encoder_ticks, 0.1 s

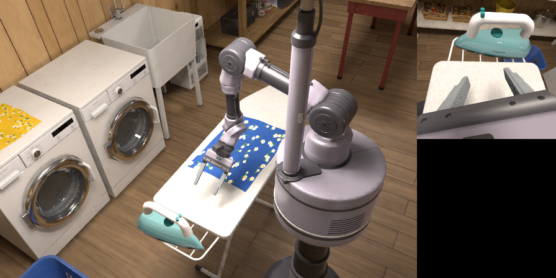R joints -42 67 114 -66 -52 -13, 196 392 981, -38 58 -72, 60 75 29, 75. Torso joints 385. Camera -761 487 2137, 72 -10 -68, -21 -97 -8
1570,2813,3350,1298,1459,1896,75,385

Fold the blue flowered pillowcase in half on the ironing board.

1592,2811,3389,1360,1477,1895,75,385
